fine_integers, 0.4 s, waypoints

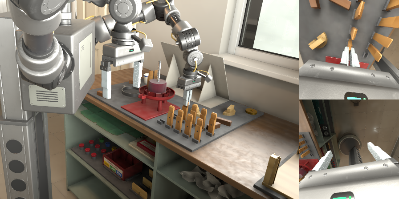R 300 -320 328, 0 0 -100, -58 -82 0, 110. L 547 150 109, 0 -1 -100, -71 -70 0, 5. Base. Camera 363 -1053 598, 1 93 -38, 100 2 8
30002,-31997,32759,-29928,9507,-74,11000,54726,14954,10879,28937,-12091,26,548,0,0,0

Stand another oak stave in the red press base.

29995,-31998,32765,-29928,9508,-74,11000,54713,15033,17904,28948,-12153,57,0,10,-2,0
